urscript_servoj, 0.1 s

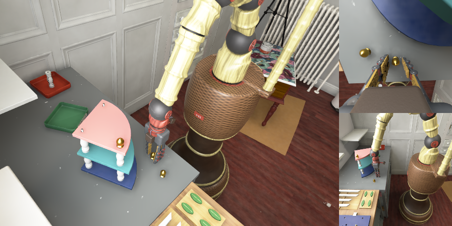R joints -1 23 44 92 0 22 0, 531 6 787, -1 0 -100, 1 -100 0, 42. Torso joints 248. Base. Camera 997 371 1628, -59 -41 -70, -67 73 14
servoj([-0.0113, 0.3981, 0.7653, 1.6041, -0.0059, 0.3758, 0.0047])
rq_move(174)
set_torso([0.248])
set_base([0.000, 0.000, 0.0000])

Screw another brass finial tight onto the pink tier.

servoj([-0.0099, 0.3961, 0.7663, 1.6060, 0.0023, 0.3728, -0.0045])
rq_move(251)
set_base([0.000, 0.000, 0.0001])
